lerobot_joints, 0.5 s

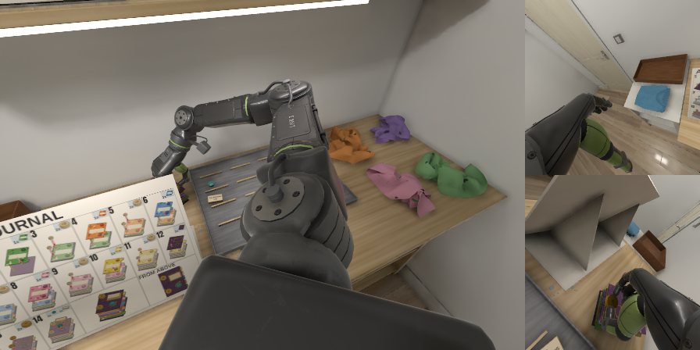R joints 61 82 -80 80 127 -55 -74, 424 -468 94, 0 0 -100, 59 81 0, 11, tips 18 28 106, 18 65 108, 6 45 63, -10 43 55, -22 42 51. L joints 126 44 -82 87 89 -98 44, 498 221 524, 0 0 -100, -100 0 0, 96, tips 15 12 123, 21 -106 124, 4 -106 125, -13 -107 122, -28 -104 102. Torso joints 451. Base. Head -75 45. Camera 44 -81 623, 18 -69 -70, -97 -26 0
{"right_j1.pos": 61.4, "right_j2.pos": 82.3, "right_j3.pos": -79.6, "right_j4.pos": 80.4, "right_j5.pos": 126.9, "right_j6.pos": -55.4, "right_j7.pos": -73.5, "right_grip.pos": 12, "right_thumb_x.pos": 18.0, "right_thumb_y.pos": 28.5, "right_thumb_z.pos": 106.4, "right_index_x.pos": 17.6, "right_index_y.pos": 64.6, "right_index_z.pos": 107.9, "right_middle_x.pos": 6.3, "right_middle_y.pos": 45.1, "right_middle_z.pos": 63.0, "right_ring_x.pos": -10.4, "right_ring_y.pos": 43.3, "right_ring_z.pos": 55.5, "right_little_x.pos": -21.8, "right_little_y.pos": 41.6, "right_little_z.pos": 50.6, "left_j1.pos": 126.0, "left_j2.pos": 43.6, "left_j3.pos": -81.7, "left_j4.pos": 87.4, "left_j5.pos": 88.9, "left_j6.pos": -97.5, "left_j7.pos": 43.7, "left_grip.pos": 100, "left_thumb_x.pos": 15.0, "left_thumb_y.pos": 12.0, "left_thumb_z.pos": 123.1, "left_index_x.pos": 21.1, "left_index_y.pos": -105.6, "left_index_z.pos": 124.2, "left_middle_x.pos": 4.0, "left_middle_y.pos": -106.2, "left_middle_z.pos": 125.3, "left_ring_x.pos": -12.5, "left_ring_y.pos": -106.9, "left_ring_z.pos": 121.5, "left_little_x.pos": -28.1, "left_little_y.pos": -104.4, "left_little_z.pos": 102.2, "t1.pos": 450.9, "forward.pos": 0.0, "left.pos": 0.0, "turn_left.pos": 0.0, "pan.pos": -75.0, "tilt.pos": 44.7}

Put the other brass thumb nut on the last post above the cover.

{"right_j1.pos": 69.5, "right_j2.pos": 64.6, "right_j3.pos": -81.8, "right_j4.pos": 58.0, "right_j5.pos": 125.4, "right_j6.pos": -81.8, "right_j7.pos": -101.4, "right_grip.pos": 0, "right_thumb_x.pos": 18.0, "right_thumb_y.pos": 33.3, "right_thumb_z.pos": 104.2, "right_index_x.pos": 18.7, "right_index_y.pos": 58.2, "right_index_z.pos": 105.4, "right_middle_x.pos": 6.3, "right_middle_y.pos": 44.4, "right_middle_z.pos": 62.6, "right_ring_x.pos": -10.7, "right_ring_y.pos": 43.7, "right_ring_z.pos": 55.2, "right_little_x.pos": -21.4, "right_little_y.pos": 41.5, "right_little_z.pos": 50.6, "left_j1.pos": 126.0, "left_j2.pos": 43.6, "left_j3.pos": -81.7, "left_j4.pos": 87.4, "left_j5.pos": 89.0, "left_j6.pos": -97.6, "left_j7.pos": 43.7, "left_grip.pos": 100, "left_thumb_x.pos": 15.0, "left_thumb_y.pos": 12.0, "left_thumb_z.pos": 123.1, "left_index_x.pos": 21.1, "left_index_y.pos": -105.6, "left_index_z.pos": 124.2, "left_middle_x.pos": 4.0, "left_middle_y.pos": -106.2, "left_middle_z.pos": 125.3, "left_ring_x.pos": -12.5, "left_ring_y.pos": -106.9, "left_ring_z.pos": 121.5, "left_little_x.pos": -28.1, "left_little_y.pos": -104.4, "left_little_z.pos": 102.2, "t1.pos": 450.7, "forward.pos": -0.1, "left.pos": 0.1, "turn_left.pos": 0.0, "pan.pos": -75.0, "tilt.pos": 44.7}
